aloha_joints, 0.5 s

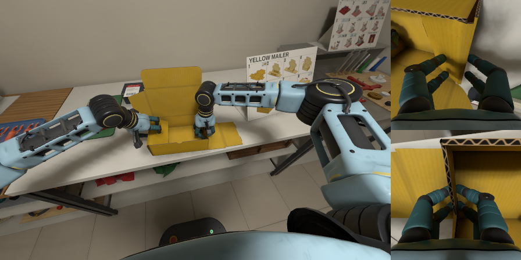R joints 94 33 -104 94 92 -78 -28, 490 -119 20, 0 0 -100, 4 100 0, 0, tips 18 -7 130, 19 5 130, -19 7 130, -19 -6 131. L joints 71 49 -74 116 65 -71 -23, 508 101 79, 40 -29 -87, 4 95 -30, 36, tips 18 28 131, 19 -24 130, -19 -22 130, -19 25 130. Torso joints 608. Base. Head -10 50. Camera 127 -13 503, 63 -12 -77, -18 -98 0
[1.242, 0.859, -1.286, 2.020, 1.142, -1.231, -0.399, 0.32, 0.018, 0.028, 0.131, 0.019, -0.024, 0.130, -0.019, -0.022, 0.130, -0.019, 0.025, 0.130, 1.632, 0.577, -1.815, 1.633, 1.607, -1.355, -0.484, 0.00, 0.018, -0.007, 0.130, 0.019, 0.005, 0.130, -0.019, 0.007, 0.130, -0.019, -0.006, 0.131, 0.608, 0.000, 0.000, 0.000, -0.182, 0.878]

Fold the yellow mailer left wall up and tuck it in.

[1.236, 0.752, -1.466, 2.130, 0.570, -1.393, -0.170, 0.24, 0.018, 0.023, 0.130, 0.019, -0.020, 0.131, -0.019, -0.020, 0.130, -0.019, 0.021, 0.130, 1.624, 0.573, -1.819, 1.626, 1.606, -1.350, -0.489, 0.00, 0.018, 0.011, 0.120, 0.020, -0.022, 0.112, -0.018, -0.025, 0.107, -0.018, 0.029, 0.104, 0.607, 0.000, 0.000, 0.000, -0.181, 0.879]
